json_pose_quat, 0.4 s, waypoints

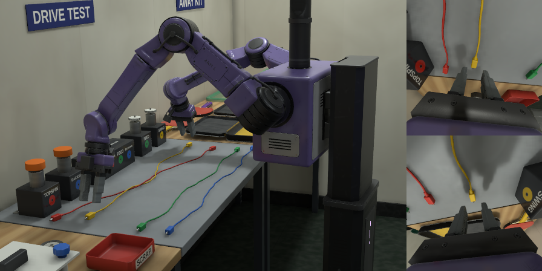R 611 -308 61, 3 -42 -91, 100 6 0, 34. L 508 417 60, -1 34 -94, -100 -3 0, 34. Base. Camera -477 1552 622, 46 -85 -26, -88 -47 -3
{"right": {"position": [0.611, -0.308, 0.061], "rotation": [0.157, 0.668, 0.712, -0.148], "gripper": 0.034}, "left": {"position": [0.508, 0.417, 0.060], "rotation": [0.120, -0.706, 0.686, 0.127], "gripper": 0.034}, "base": [0.000, 0.000, 0.000]}

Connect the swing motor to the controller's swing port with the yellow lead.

{"right": {"position": [0.610, -0.306, 0.017], "rotation": [0.157, 0.671, 0.709, -0.149]}, "left": {"position": [0.509, 0.419, 0.015]}}
